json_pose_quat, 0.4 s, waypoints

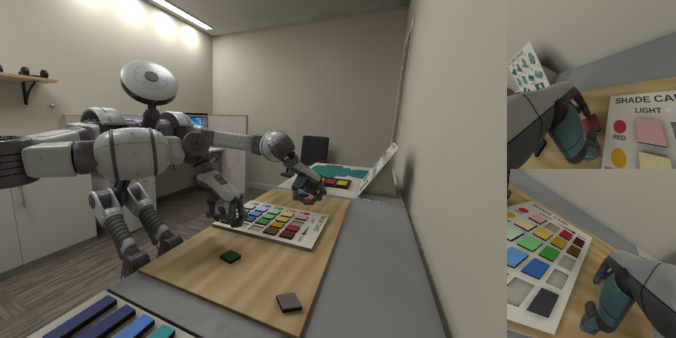R 768 -173 51, -6 0 -100, 100 2 -6, 26, tips 24 26 133, 25 90 135, 9 54 93. L 890 203 50, -1 1 -100, -76 -65 0, 19, tips 24 -31 133, 26 -85 135, 9 -55 79. Base. Camera 1230 -721 368, -54 82 -19, 83 55 3
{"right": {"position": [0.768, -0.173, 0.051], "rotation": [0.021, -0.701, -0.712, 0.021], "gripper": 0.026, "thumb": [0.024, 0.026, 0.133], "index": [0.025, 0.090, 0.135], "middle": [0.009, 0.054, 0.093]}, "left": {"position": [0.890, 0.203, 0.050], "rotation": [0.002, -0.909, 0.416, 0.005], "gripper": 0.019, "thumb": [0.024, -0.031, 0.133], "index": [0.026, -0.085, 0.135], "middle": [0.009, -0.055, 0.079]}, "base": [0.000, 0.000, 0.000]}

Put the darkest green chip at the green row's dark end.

{"right": {"position": [0.849, -0.247, 0.045], "rotation": [0.004, -0.735, -0.678, 0.004], "gripper": 0.027, "index": [0.024, 0.090, 0.135], "middle": [0.009, 0.054, 0.092]}, "left": {"position": [0.912, 0.086, 0.050], "rotation": [0.002, -0.812, 0.584, 0.000], "gripper": 0.003, "thumb": [0.025, -0.037, 0.131], "index": [0.026, -0.079, 0.133]}}
